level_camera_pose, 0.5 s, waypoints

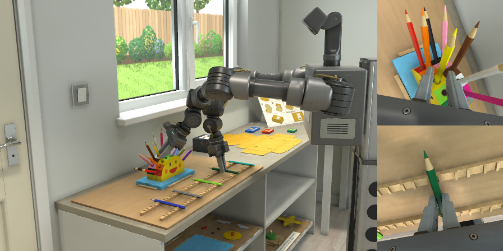R 145 578 1794, 21 97 -14, 55 1 83, 9. L -121 467 1683, -63 76 15, -26 -39 88, 22. Base. Camera 614, 0 20 98, 100 2 0
R536644699521597486555501583009 L470617671437576515474461588022 B500500500

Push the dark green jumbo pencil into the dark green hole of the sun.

R522622693472596491537520591000 L485620654462592509503492600022
